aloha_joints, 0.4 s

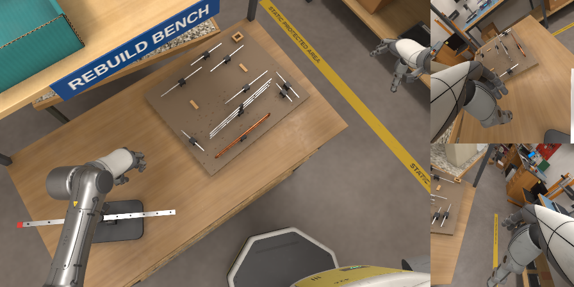R joints 69 73 -38 100 -107 86 -141, 632 -296 276, 0 0 -100, 100 0 0, 104, tips 9 -10 133, 25 112 135, 7 113 135, -11 113 131. L joints 76 106 -76 109 131 -56 -44, 517 482 189, -2 1 -100, -58 82 2, 32, tips 15 -26 134, 26 -75 135, 7 -75 135, -11 -43 72. Torso joints 612. Base. Camera 272 295 1098, 29 -7 -95, -23 -97 0
[1.334, 1.852, -1.333, 1.901, 2.281, -0.984, -0.772, 0.31, 0.015, -0.026, 0.134, 0.026, -0.075, 0.135, 0.007, -0.075, 0.135, -0.011, -0.043, 0.072, 1.203, 1.281, -0.666, 1.737, -1.862, 1.497, -2.464, 1.00, 0.009, -0.010, 0.133, 0.025, 0.112, 0.135, 0.007, 0.113, 0.135, -0.011, 0.113, 0.131, 0.612, 0.000, 0.000, 0.000]

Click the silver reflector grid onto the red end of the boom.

[1.433, 1.758, -1.455, 2.108, 1.809, -0.743, -0.032, 0.31, 0.014, -0.027, 0.134, 0.026, -0.075, 0.135, 0.007, -0.075, 0.135, -0.011, -0.043, 0.071, 1.205, 1.281, -0.665, 1.736, -1.861, 1.498, -2.465, 1.00, 0.009, -0.010, 0.133, 0.025, 0.112, 0.135, 0.007, 0.113, 0.135, -0.011, 0.113, 0.131, 0.611, 0.000, 0.000, 0.000]
